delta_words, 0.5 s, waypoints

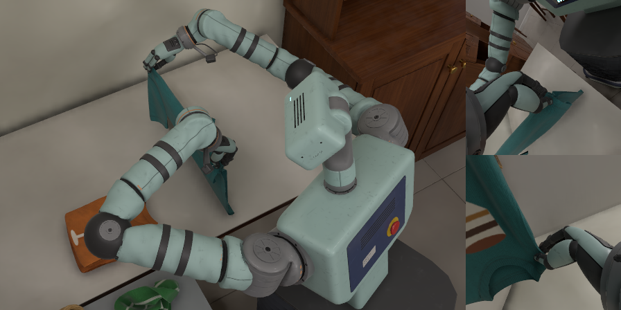R -214 1101 1119, -54 84 5, -72 -43 -54, 1, tips 15 35 103, 18 49 105, 8 48 105. L -27 1103 793, -25 97 3, -83 -20 -51, 0, tips 16 -37 103, 18 -49 106, 6 -45 104. Base. Camera 1331, 1 80 60, 100 -1 0

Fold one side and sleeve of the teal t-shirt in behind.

R left 41 up 74 near 24 tipnear 3 ccw 4 tipleft 12 close 1t503535477i498474485m497486492 L left 41 up 75 near 23 tipaway 1 ccw 1 tipleft 6 open 1t503466477i498529484m498511493 B500500500
